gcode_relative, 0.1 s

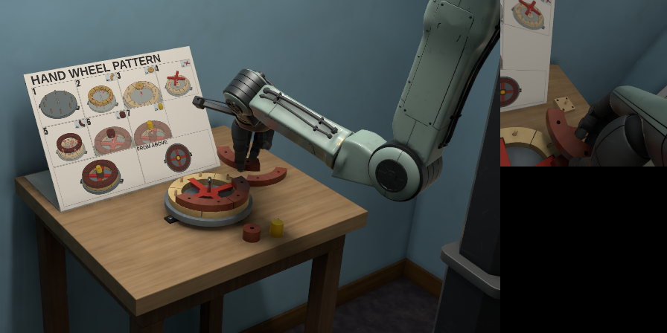R 577 67 110, 13 0 -99, 64 -76 9, 23, tips 19 36 148, 30 79 150, 8 79 149, -13 51 67. Base. Camera -701 858 854, 75 -48 -45, -51 -86 6

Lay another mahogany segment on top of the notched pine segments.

G91 G1 X2.9 Y9.4 Z-0.2 A0.6 B0.0 C-4.1 S8.7
